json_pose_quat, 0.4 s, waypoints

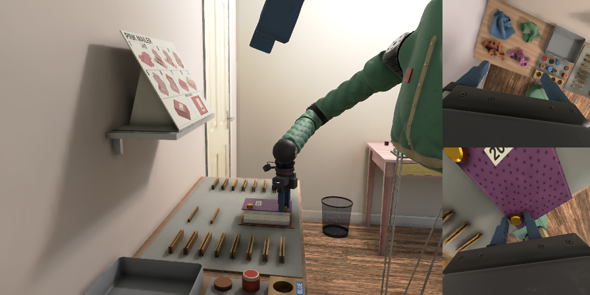R 484 -217 85, -1 0 -100, -49 -87 0, 33. L 586 762 604, 36 2 -93, 4 -100 0, 110. Base. Camera 599 1050 573, 9 -97 -21, -100 -9 -1
{"right": {"position": [0.484, -0.217, 0.085], "rotation": [0.001, 0.967, -0.255, -0.004], "gripper": 0.033}, "left": {"position": [0.586, 0.762, 0.604], "rotation": [0.005, -0.983, -0.021, -0.184], "gripper": 0.110}, "base": [0.000, 0.000, 0.000]}

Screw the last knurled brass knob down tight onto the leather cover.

{"right": {"position": [0.484, -0.216, 0.085], "rotation": [0.000, 0.965, -0.262, -0.003], "gripper": 0.015}, "left": {"position": [0.587, 0.762, 0.604]}}
